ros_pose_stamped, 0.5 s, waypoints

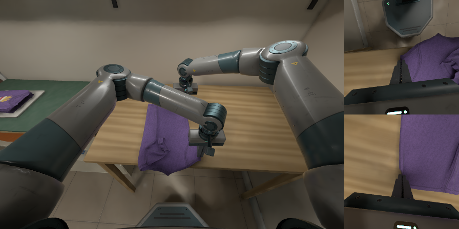R 693 -70 16, 0 0 -100, 1 100 0, 3. L 390 -128 17, 0 -1 -100, 0 100 -1, 3. Base. Head 0 48. Camera 135 -1 573, 67 0 -75, 0 -100 0
right_pose: {position: {x: 0.6926, y: -0.0698, z: 0.0158}, orientation: {x: 0.003, y: 1.000, z: -0.001, w: 0.001}}
right_gripper: {position: 0.0027}
left_pose: {position: {x: 0.3900, y: -0.1284, z: 0.0169}, orientation: {x: 0.002, y: 1.000, z: -0.003, w: 0.000}}
left_gripper: {position: 0.0031}
base: {forward: 0.0000, left: 0.0000, turn_left: 0.000}
head: {pan: 0.002, tilt: 0.837}

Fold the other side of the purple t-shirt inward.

right_pose: {position: {x: 0.6926, y: -0.0635, z: 0.0294}, orientation: {x: 0.002, y: 0.999, z: -0.039, w: 0.000}}
right_gripper: {position: 0.0020}
left_pose: {position: {x: 0.3907, y: -0.1175, z: 0.0448}, orientation: {x: 0.001, y: 0.999, z: -0.038, w: 0.000}}
left_gripper: {position: 0.0000}
base: {forward: 0.0000, left: 0.0001, turn_left: 0.000}
head: {pan: 0.003, tilt: 0.837}
